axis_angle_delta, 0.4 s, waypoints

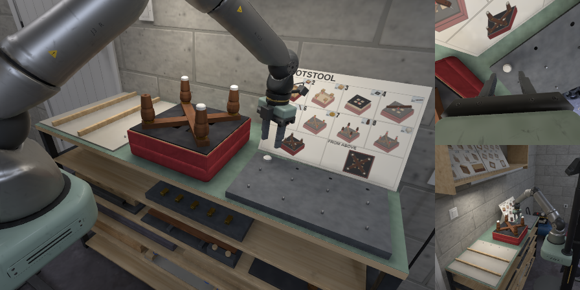R 563 -327 95, 0 1 -100, -49 -87 0, 48. Base. Camera -91 -503 457, 75 42 -51, 50 -87 2

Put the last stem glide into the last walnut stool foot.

position: -0.3 0.3 -5.9; rotation: -0.69 -0.71 -0.13 0.2
